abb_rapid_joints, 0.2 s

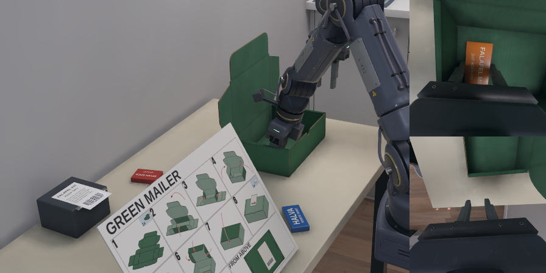R joints 20 28 27 91 -27 68 -81, 483 -233 136, -3 13 -99, 99 12 -1, 31. L joints -43 51 -23 101 -23 27 53, 500 19 21, 31 3 -95, 11 -99 0, 57. Torso joints 458. Base. Camera -305 1340 832, 55 -71 -44, -81 -59 -6
T_ROB_R: MoveAbsJ [19.7,28.3,26.7,91.0,-27.0,68.3,-81.0], vmax, fine, tool0;
T_ROB_R: g_MoveTo 31.5;
T_ROB_L: MoveAbsJ [-43.3,50.7,-22.5,100.7,-23.4,26.9,53.2], vmax, fine, tool0;
T_ROB_L: g_MoveTo 57.2;
Set_torso [457.7];
Set_base [0.0,0.0,0.0];

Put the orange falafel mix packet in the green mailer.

T_ROB_L: MoveAbsJ [-43.2,50.8,-22.4,100.5,-23.3,26.9,53.2], vmax, fine, tool0;
T_ROB_L: g_MoveTo 72.2;
